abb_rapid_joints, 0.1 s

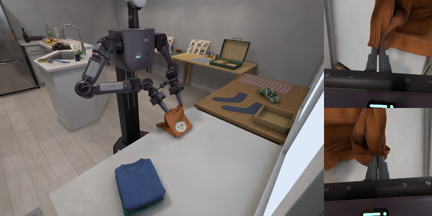R joints 14 46 -51 126 -14 -62 -9, 457 -75 158, 66 21 -72, 74 -7 66, 2. L joints 2 34 -38 127 -10 -67 -30, 456 66 170, 65 -20 -73, -75 -1 -67, 4. Torso joints 795. Base. Camera 1042 -715 691, -60 61 -51, 70 71 2
T_ROB_R: MoveAbsJ [13.8,45.5,-50.6,126.0,-14.1,-62.0,-9.1], vmax, fine, tool0;
T_ROB_R: g_MoveTo 2.0;
T_ROB_L: MoveAbsJ [1.9,34.5,-38.5,127.1,-10.5,-66.9,-30.2], vmax, fine, tool0;
T_ROB_L: g_MoveTo 4.2;
Set_torso [795.2];
Set_base [0.0,0.0,0.0];

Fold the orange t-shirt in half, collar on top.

T_ROB_R: MoveAbsJ [15.2,46.9,-54.3,126.2,-8.9,-61.7,-11.2], vmax, fine, tool0;
T_ROB_R: g_MoveTo 1.6;
T_ROB_L: MoveAbsJ [3.5,37.1,-42.1,127.3,-6.5,-66.0,-30.3], vmax, fine, tool0;
T_ROB_L: g_MoveTo 6.0;
Set_base [0.2,0.0,0.0];
